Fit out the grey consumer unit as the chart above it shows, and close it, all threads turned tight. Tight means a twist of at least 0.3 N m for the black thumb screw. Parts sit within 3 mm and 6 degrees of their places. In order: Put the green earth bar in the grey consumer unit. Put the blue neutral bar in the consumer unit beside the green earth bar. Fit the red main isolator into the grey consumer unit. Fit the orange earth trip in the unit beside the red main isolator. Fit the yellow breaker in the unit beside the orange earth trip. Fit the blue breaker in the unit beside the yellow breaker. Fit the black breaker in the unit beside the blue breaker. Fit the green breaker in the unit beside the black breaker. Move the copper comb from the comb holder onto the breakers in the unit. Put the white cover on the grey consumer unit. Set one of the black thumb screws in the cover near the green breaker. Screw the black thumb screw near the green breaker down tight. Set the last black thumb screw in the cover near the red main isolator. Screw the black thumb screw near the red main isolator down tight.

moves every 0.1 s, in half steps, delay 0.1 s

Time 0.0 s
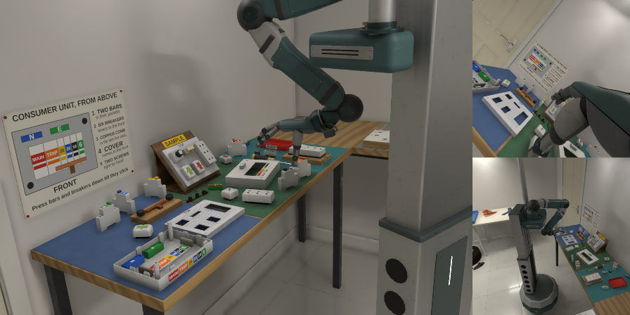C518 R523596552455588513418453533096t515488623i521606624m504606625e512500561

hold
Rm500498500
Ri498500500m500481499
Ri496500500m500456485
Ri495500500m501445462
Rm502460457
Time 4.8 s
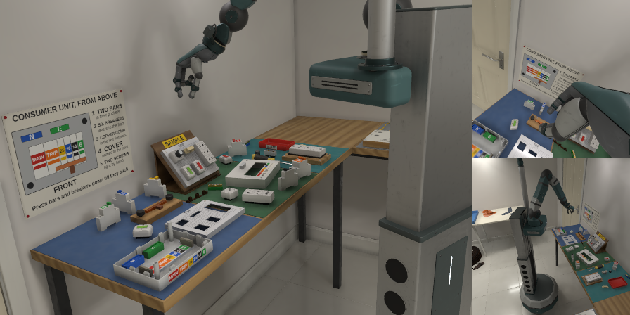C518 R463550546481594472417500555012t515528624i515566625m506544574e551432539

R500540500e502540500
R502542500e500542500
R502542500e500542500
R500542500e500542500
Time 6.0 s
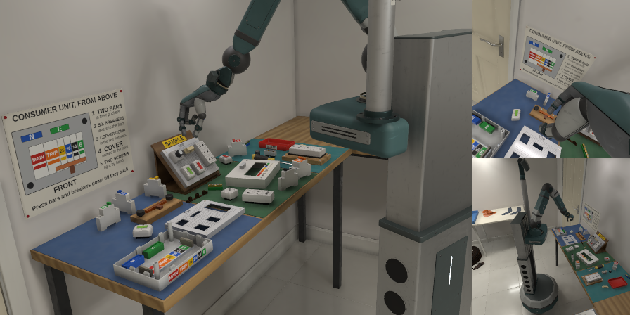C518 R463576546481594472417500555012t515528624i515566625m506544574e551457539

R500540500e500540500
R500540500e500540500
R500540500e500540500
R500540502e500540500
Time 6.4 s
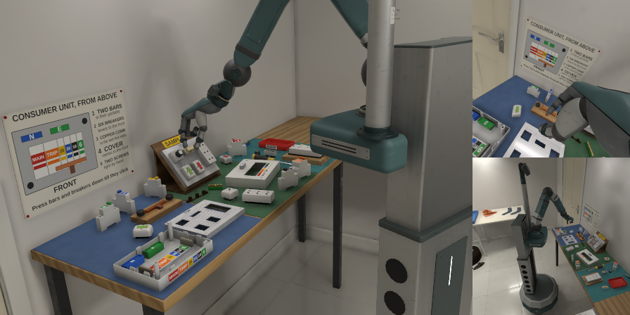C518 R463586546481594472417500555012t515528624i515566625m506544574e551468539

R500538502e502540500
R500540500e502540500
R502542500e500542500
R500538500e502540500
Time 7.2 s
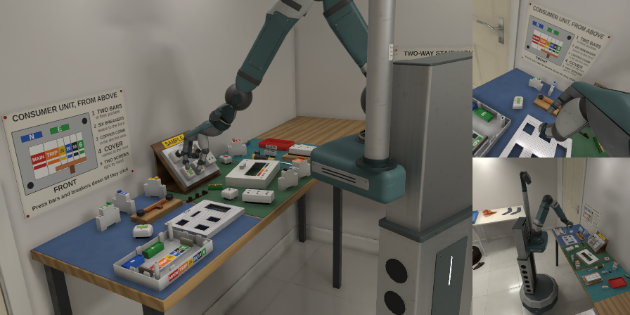C518 R463601546481594472417500555012t515528624i515566625m506544574e553483539

R500502500
hold
hold
hold
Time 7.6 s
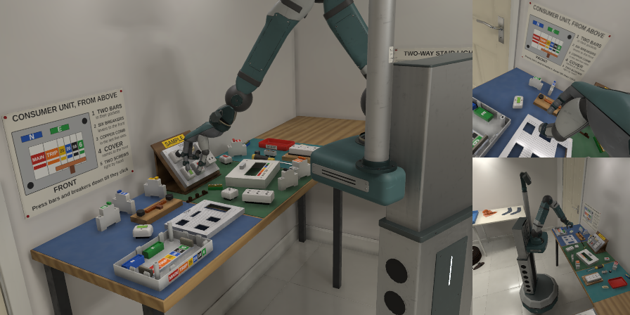C518 R463601546481594472417500555012t515528624i515566625m506544574e552483539

B500500498
B500500492
B500500483
B500500473
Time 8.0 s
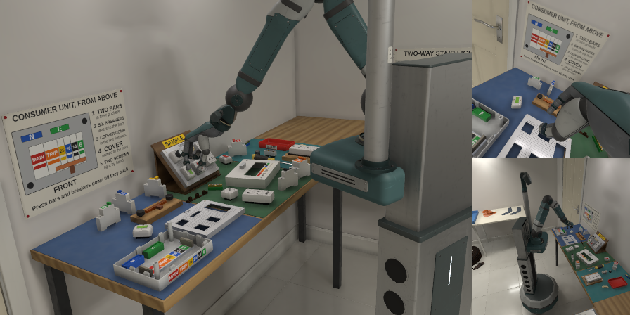C518 R463601549480594472418500557012t515528624i515566625m506544574e553483540

R500500502 B500500465
B500500458
B500500451
R502500502 B500500444
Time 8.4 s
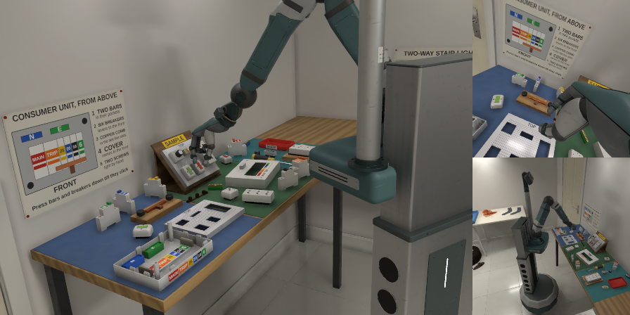C518 R468601566477594475426500567012t515528624i515566625m506544574e556483546

R502500502498502500500 B500500439
B500500433
R500500500500500500500 B500500428
B500500424
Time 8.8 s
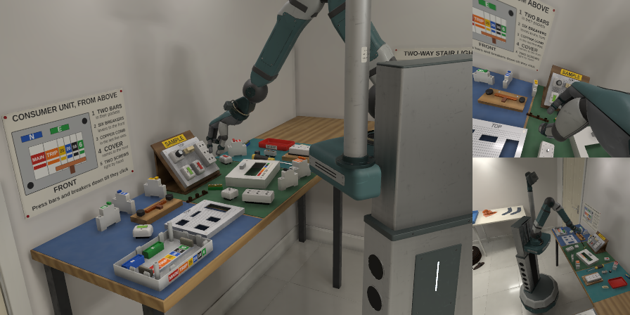C518 R480601592472594480441500581012t515528624i515566625m506544574e562483554

R502500502 B500500421
B500500419
B500500418
B500500417
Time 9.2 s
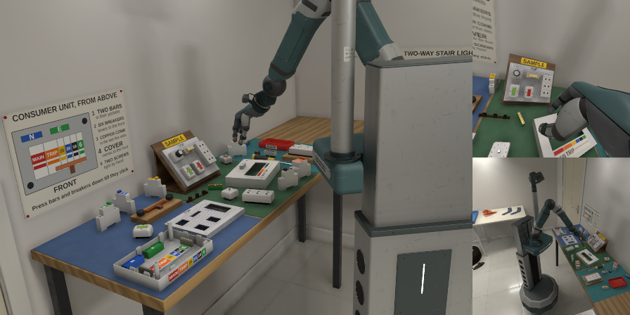C518 R501601619468594487462500593012t515528624i515566625m506544574e571483563

B500500418
B500500419
B500500422
B500500424
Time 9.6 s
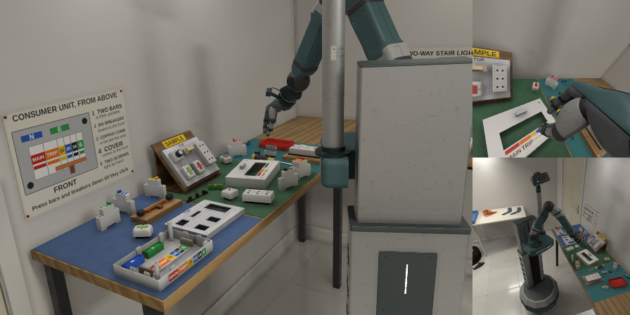C518 R528601640466594495486500599012t515528624i515566625m506544574e582483568

R500500500 B500500428
B500500433
B500500439
B500500446
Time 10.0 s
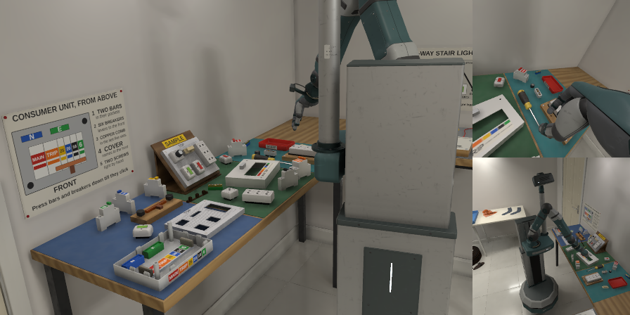C518 R554601652466594502507500600012t515528624i515566625m506544574e593483571

R500500500 B500500452
B500500459
B500500467
B500500476
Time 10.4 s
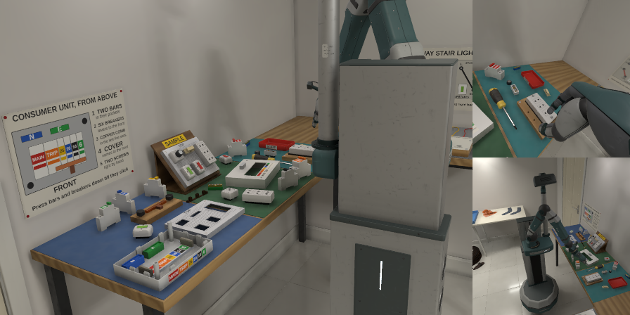C518 R569601657466594506518500598012t515528624i515566625m506544574e598483572

R500500498 B500500484
R498500498 B500500492
B497500498
B490500502
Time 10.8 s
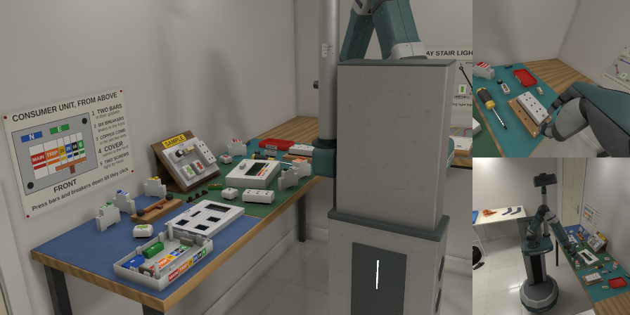C518 R575601658466594507522500598012t515528624i515566625m506544574e600483571

B481500503
B472500504
B463500505
B456500506
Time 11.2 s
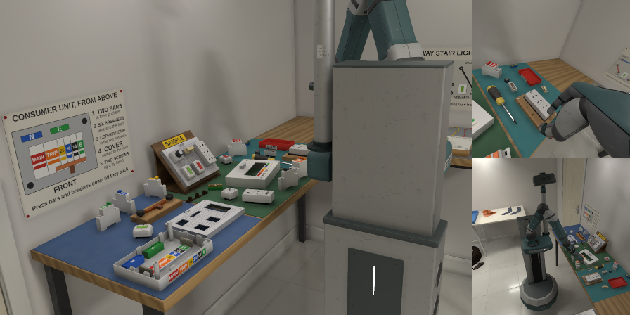C518 R567601648466594507521500598012t515528624i515566625m506544574e593483562

B449500507
B444499508
B438499508
B434499507
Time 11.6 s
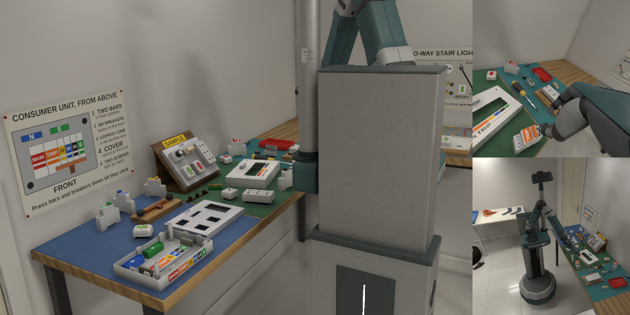C518 R550601627466594506519500598012t515528624i515566625m506544574e579483542

B432500506
B431500507
B430499509
B431499510
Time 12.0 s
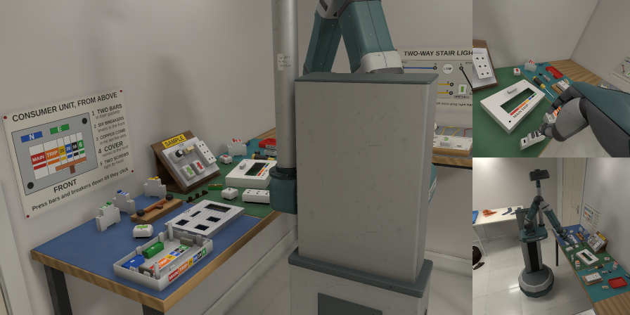C518 R534601604466594506517500599012t515528624i515566625m506544574e566483523

B434499507
B437500506
B442500506
B448500507
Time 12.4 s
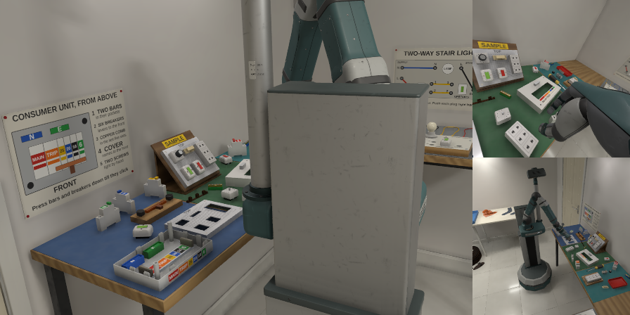C518 R515601576466594505515500599012t515528624i515566625m506544574e547483492

B454500507
B461500505
B469500504
B478500503
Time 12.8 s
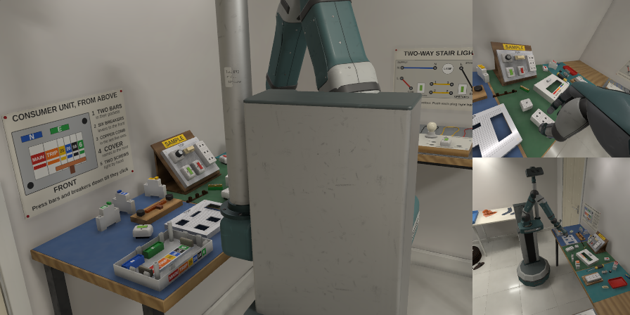C518 R504601562466594505513500599012t515528624i515566625m506544574e539483480

B487500502
hold
hold
R496508515 B500500500
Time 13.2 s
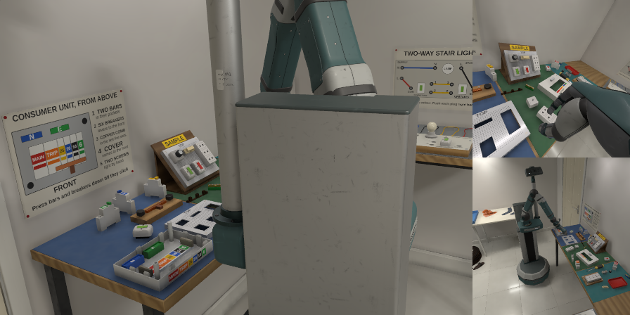C518 R502601557466594504513500599012t515528624i515566625m506544574e536483474

R488518528
R475532548500498500500
R467544569
R458554591500498500500
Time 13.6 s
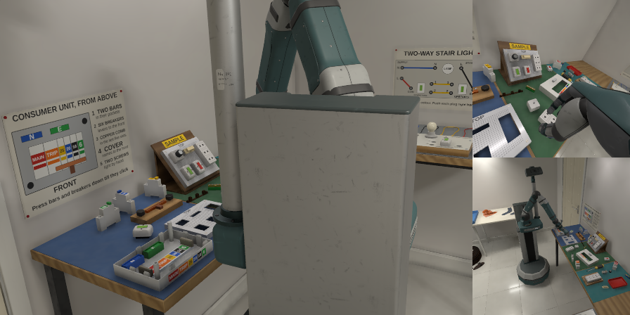C518 R497607567466594503511501599012t515528624i515566625m506544574e532490484

R452560602
R447568609502498502500
R445570613502498502500
R447568611502498500500
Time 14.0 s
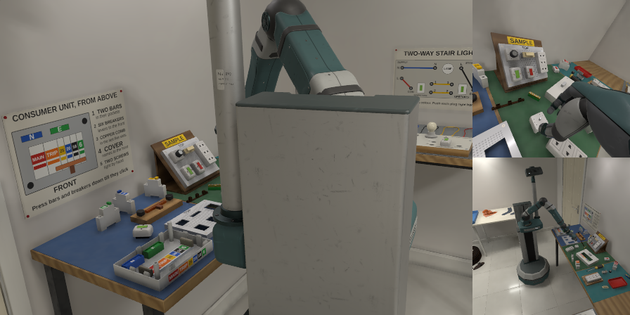C518 R486620587466594502510501600012t515528624i515566625m506544574e526504498

R448564604502498500500
R453558592502498502500
R461550578
R472534559
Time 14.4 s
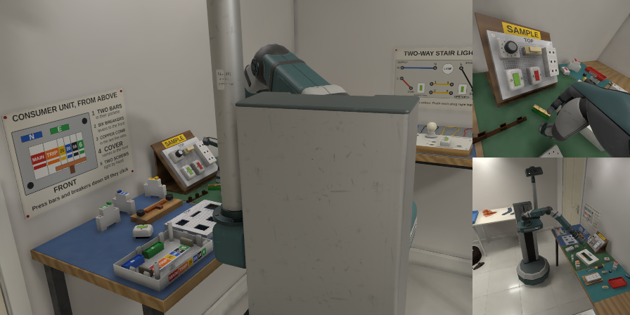C518 R474634610466594501508501600012t515528624i515566625m506544574e519535513

R483520537
R493510519
R499504506502500500500
hold
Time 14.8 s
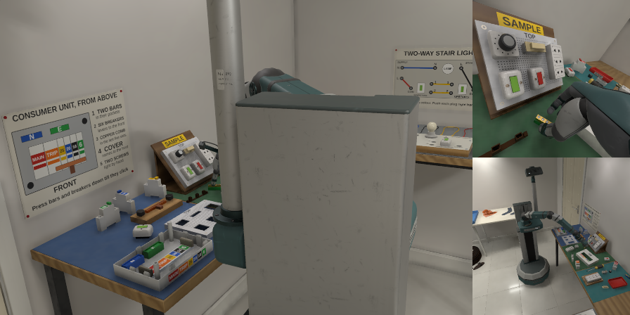C518 R471637615465594502507501600012t515528624i515566625m506544574e518543514

hold
R504498499502498498500
R506500501501496496500
R506506501
R502514500
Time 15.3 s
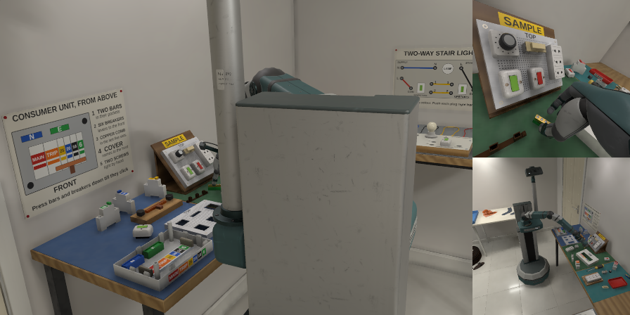C518 R472637615467594502506500600012t515528624i515566625m506544574e518543515

R500516500
R500514500t500505500i500497500
R502508500
Rt500505500i500497500
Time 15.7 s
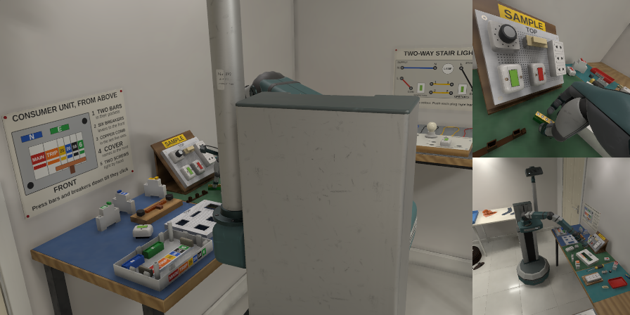C518 R472641615467594502506500600009t515530624i515565625m506543574e518545515

Rt500504500i500497500
Rt500504500i500497500
Rt500504500i500496500
R500500500t500504500i500496500
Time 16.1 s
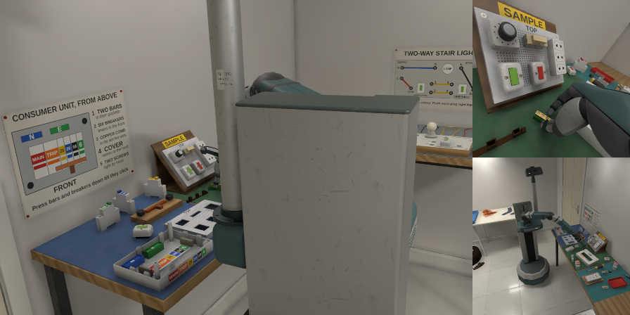C518 R473641615467594502506500600002t515535624i516562625m506543574e518545515

Rt500504500i500496500
Rt500504500i500496500
Rt500503499i500497499
Rt501509496i502491496m500500497
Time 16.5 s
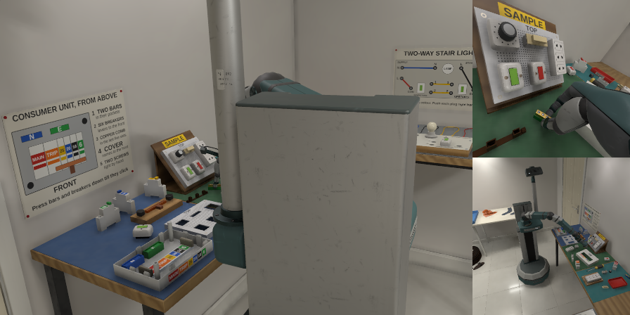C518 R473641615467594502506500600000t515538625i516559626m506543574e518545515

Rt502515494i503485494
Rt502516494m500500497
Rm500500497
Rm500500497
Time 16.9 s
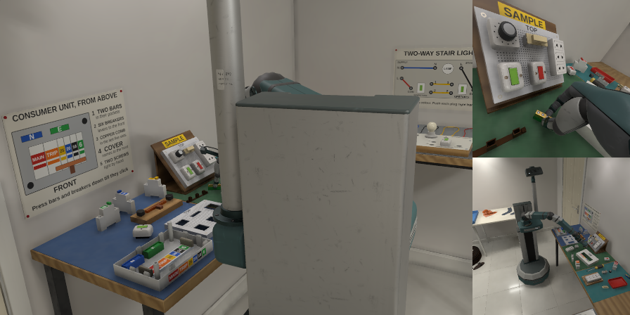C518 R473641615467594502506500600000t515539624i517557625m506544571e518545515

Rm500500497
Ri502485494m500500497
R500494500
R500466500m500500497
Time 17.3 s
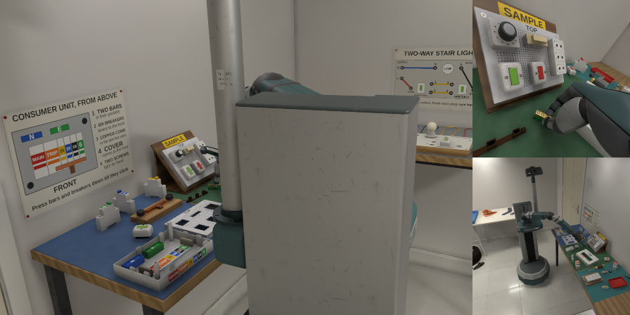C518 R473641615467594502506500600000t515539624i517558625m506544567e518545515

R500430498
R497392494m500500497
R491374491500498500500
R479394479500496498500
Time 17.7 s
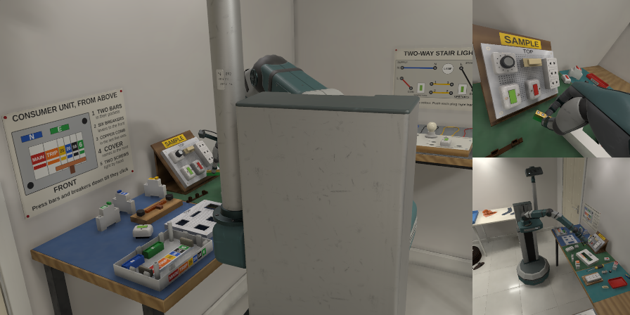C518 R472620614467594502505499600000t515539624i517557625m506544564e519530511

R465428467498492498500t503515494m500501499
R451466452498490500500
R441488440500488500500
R431498427500486500500
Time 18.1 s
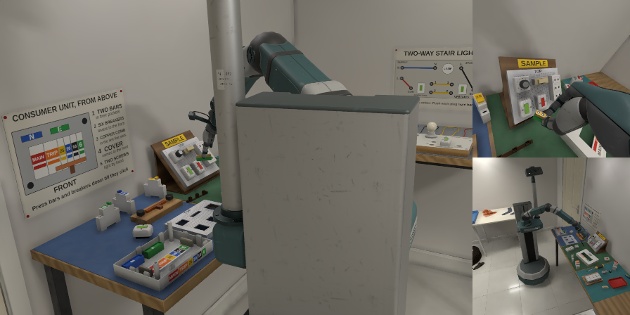C518 R462610604467594500498500600000t516539624i517558625m506545563e516520505

R425500416500484500500
R420500404500482500500
R418500395500482500500
R419500384500480500500
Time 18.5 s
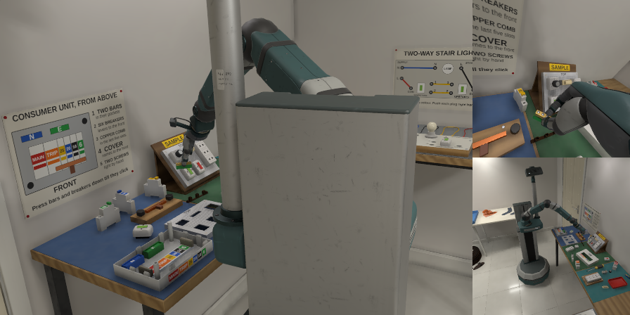C518 R446610584467594496485499599000t516539624i517558625m506545563e510512497

R422498376500478500500
R427498369498478500500
R432500364498478500500
R438500361500476500500
